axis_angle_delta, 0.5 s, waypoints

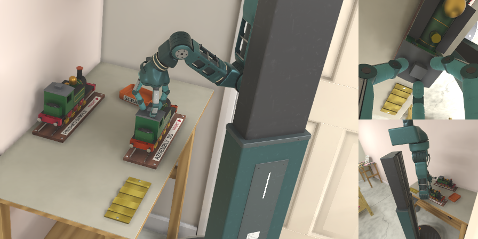R 122 284 154, -1 -1 -100, -63 -77 1, 39, tips 0 -26 153, 25 15 152, -25 14 153. Base. Camera -1212 839 1013, 76 -38 -52, -37 -92 12

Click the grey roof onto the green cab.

position: 0.0 0.1 0.2; rotation: 0.96 -0.26 -0.10 0.1; gripper: 3.6; thumb: 0.0 -0.1 0.0; index: -0.3 -0.1 0.0; middle: 0.2 -0.1 -0.1
